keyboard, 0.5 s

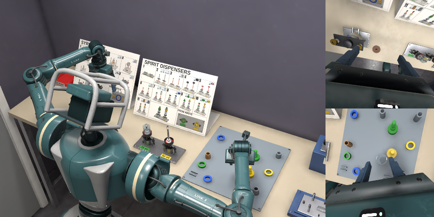R 228 1182 1096, 8 87 49, 99 0 -17, 51. L -361 1054 1522, 0 100 0, 85 0 -53, 110. Base. Camera 2175, -5 62 78, 100 7 0

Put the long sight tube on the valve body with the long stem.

R> d4 f8 w1
